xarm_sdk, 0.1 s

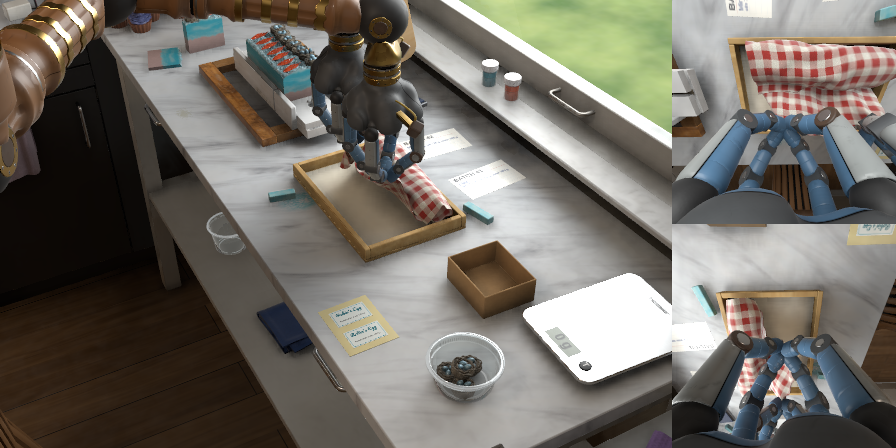R 709 -28 117, 0 0 -100, -71 71 0, 6, tips 0 -14 175, 8 0 172, 0 11 172, -10 1 172. L 712 105 117, 0 0 -100, 71 -70 0, 3, tips 0 13 174, 8 2 172, 1 -10 173, -9 0 172. Base. Camera 134 -1141 965, 32 73 -61, 90 -43 -4
right.set_servo_cartesian([708.7, -27.8, 116.6, 180.0, 0.1, -134.9])
right.set_gripper_position(25)
right.move_thumb(0.0, -14.2, 175.0)
right.move_index(7.8, -0.3, 171.6)
right.move_middle(-0.4, 11.2, 172.5)
right.move_ring(-10.1, 1.0, 172.4)
left.set_servo_cartesian([711.5, 105.4, 116.8, 179.8, -0.1, 45.6])
left.set_gripper_position(14)
left.move_thumb(0.0, 13.0, 174.2)
left.move_index(8.2, 1.6, 171.6)
left.move_middle(0.6, -9.8, 173.0)
left.move_ring(-9.2, 0.1, 172.3)
base.move(0.0, 0.0, 0.0)

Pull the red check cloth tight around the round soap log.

right.set_servo_cartesian([706.9, -26.8, 122.8, 180.1, 0.1, -134.9])
right.set_gripper_position(0)
right.move_thumb(0.0, 1.8, 164.9)
right.move_index(-10.0, 0.0, 159.2)
right.move_middle(-0.3, -9.7, 158.3)
right.move_ring(9.9, 0.1, 158.2)
left.set_servo_cartesian([708.7, 105.3, 122.8, 179.9, -0.1, 45.6])
left.set_gripper_position(0)
left.move_thumb(0.0, -1.0, 165.0)
left.move_index(-9.7, -0.4, 159.2)
left.move_middle(-0.4, 11.1, 158.5)
left.move_ring(10.7, 0.0, 158.0)
base.move(-0.1, 0.1, 0.0)
